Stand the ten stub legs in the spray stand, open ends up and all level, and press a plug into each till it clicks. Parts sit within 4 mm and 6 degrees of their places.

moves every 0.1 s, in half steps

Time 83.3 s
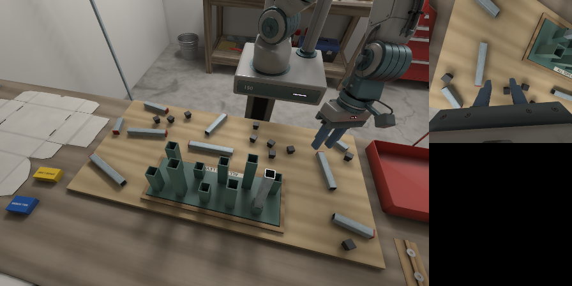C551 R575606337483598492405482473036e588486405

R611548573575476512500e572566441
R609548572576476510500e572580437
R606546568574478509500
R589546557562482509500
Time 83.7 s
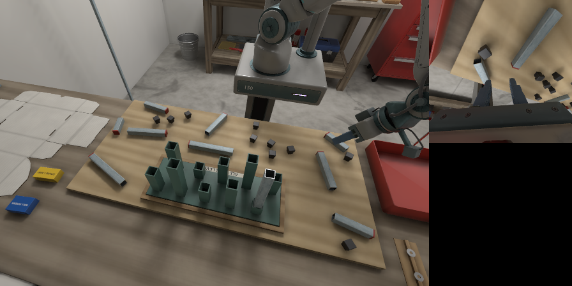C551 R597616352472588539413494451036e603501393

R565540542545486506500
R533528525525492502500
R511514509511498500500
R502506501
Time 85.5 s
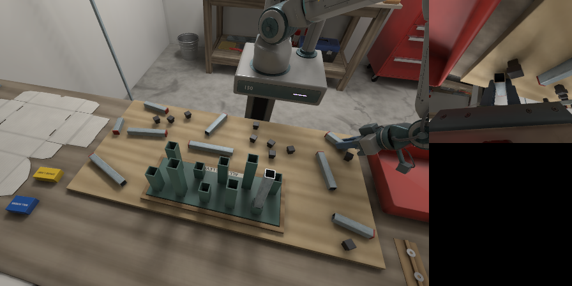C551 R604627356467580551416500445019e610516385

R496422500496500498500
R483410493488504497500e472432545
R465412485476510496500
R444420472461516494500
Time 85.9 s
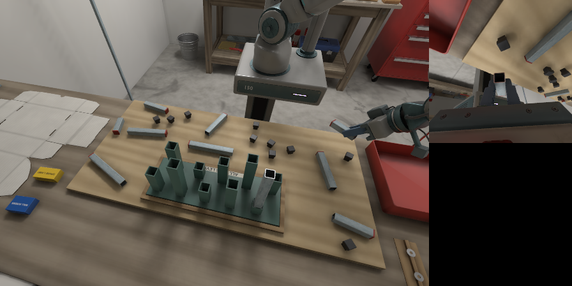C551 R600610354470585544415497448019e604502393

R428424461451522492500
R418420452445524492500
R412412446443524491500
R409408442441522490500
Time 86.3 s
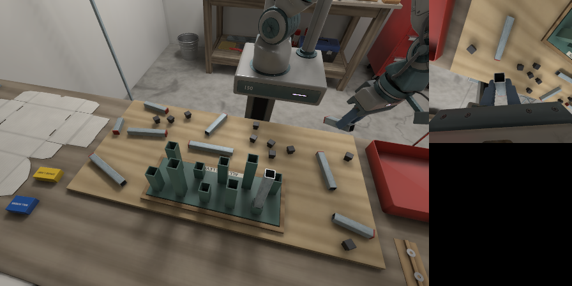C551 R584593345481597512407486467019e588484408

R406412441441522490500
R401430441442522493500
R397450441442524493500
R391460443443524491500
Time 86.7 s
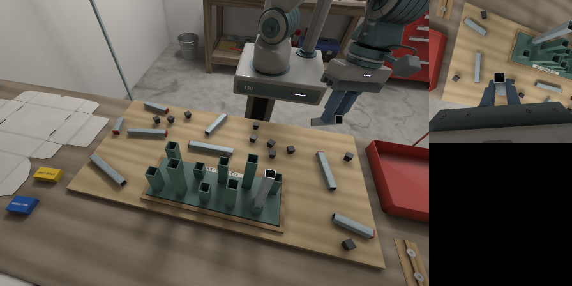C551 R564578332487596473402484489019e571475422

R392464448445522492500
R416478462457516493500
R445494477473512497500
R459502483481508499500
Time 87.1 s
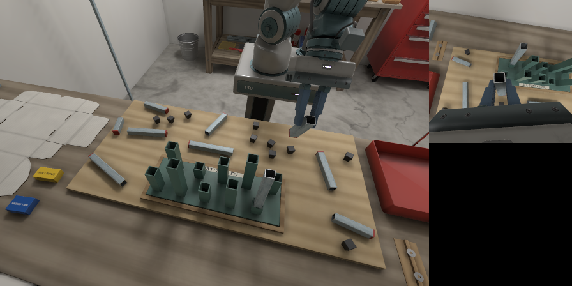C551 R546573324487584447401489506019e563473426

R462504486484506497500
R459504489482508497500
R462504488482508497500
R465506490484506497500
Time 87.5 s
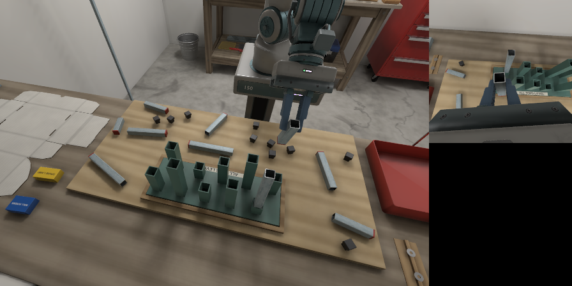C551 R538574321486577437401492513019e560473424

R468506493487506499500
R474508495489504500500
R478508495489504500500
R476508496490504498500
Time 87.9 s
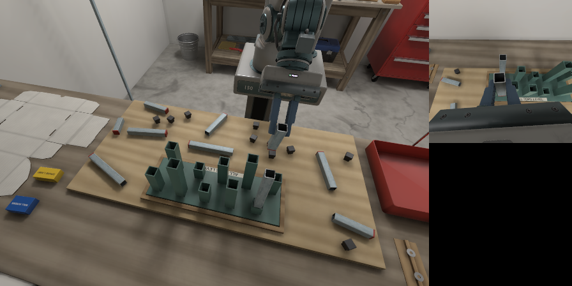C551 R533575320484572432402494516019e555474422

R476508496490504498500
R476508496490504498500
R476508496490504498500
R476508496490504498500
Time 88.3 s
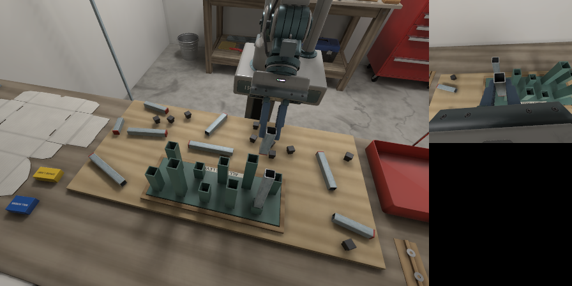C551 R527577318483566427402497520019e551474420

R477508497490504498500
R477510497490504498500
R479510498490504498500
R487504499
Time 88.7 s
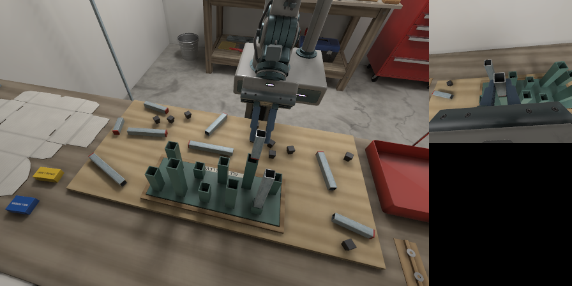C551 R523579318482562423403500523019e548475417

R496502500
hold
R500500500
R500500500
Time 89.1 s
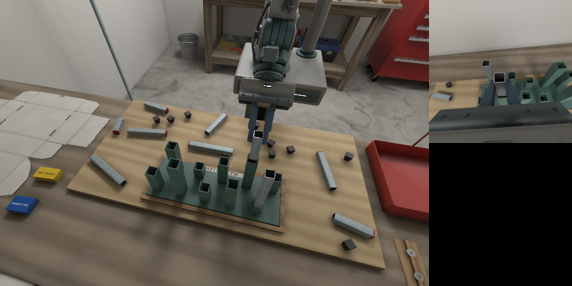C551 R522579318482561423403501523019e547476417

R500504500
R500510500
R498516499
R500516500
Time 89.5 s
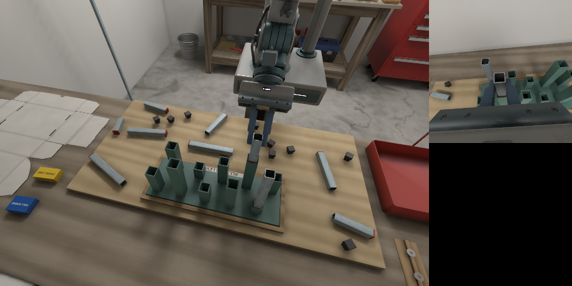C551 R522582318482561423403501523019e547476415

R500510500
hold
hold
R500514500
